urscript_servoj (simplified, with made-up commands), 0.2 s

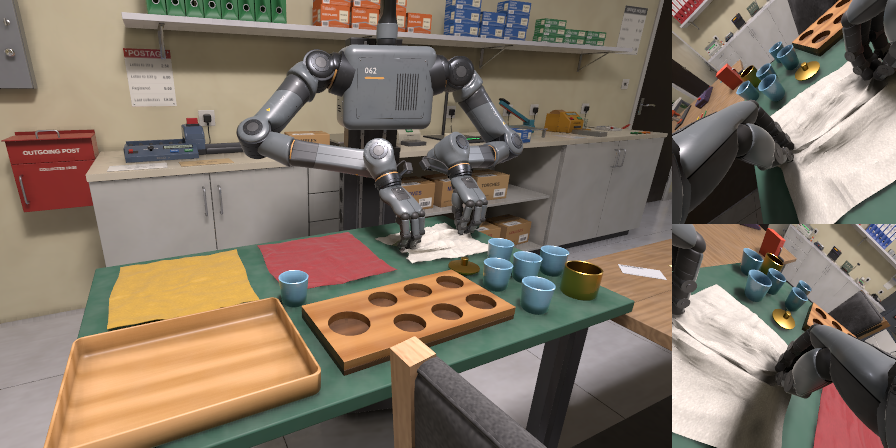R joints 30 48 -65 118 14 -61 64, 498 -52 24, 0 6 -100, 95 31 1, 0, tips 17 42 122, 24 56 124, 6 55 123, -13 53 121. L joints 9 43 -55 127 -5 -83 79, 438 115 26, 1 -4 -100, -98 -20 0, 0, tips 16 -39 124, 24 -53 126, 6 -52 125, -13 -48 121. Torso joints 670. Base. Camera 1339 -378 381, -93 16 -34, 17 99 1
right: servoj([0.5160, 0.8359, -1.1305, 2.0520, 0.2488, -1.0599, 1.1118])
right: rq_move(255)
right: set_thumb([0.017, 0.042, 0.122])
right: set_index([0.024, 0.056, 0.124])
right: set_middle([0.006, 0.055, 0.123])
right: set_ring([-0.013, 0.053, 0.121])
left: servoj([0.1504, 0.7498, -0.9618, 2.2160, -0.0928, -1.4514, 1.3817])
left: rq_move(255)
left: set_thumb([0.016, -0.039, 0.124])
left: set_index([0.024, -0.053, 0.126])
left: set_middle([0.006, -0.052, 0.125])
left: set_ring([-0.013, -0.048, 0.121])
set_torso([0.670])
set_base([0.000, 0.000, 0.0000])

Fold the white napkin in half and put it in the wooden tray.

right: servoj([0.5245, 0.8530, -1.1151, 2.0902, 0.2736, -1.0890, 1.1064])
right: rq_move(254)
right: set_thumb([0.018, 0.049, 0.119])
right: set_index([0.024, 0.051, 0.122])
right: set_middle([0.006, 0.054, 0.123])
left: servoj([0.1604, 0.7503, -0.9453, 2.2397, -0.0729, -1.4784, 1.3675])
left: set_thumb([0.019, -0.057, 0.118])
left: set_index([0.023, -0.042, 0.122])
left: set_middle([0.006, -0.048, 0.123])
set_base([0.000, 0.000, -0.0001])
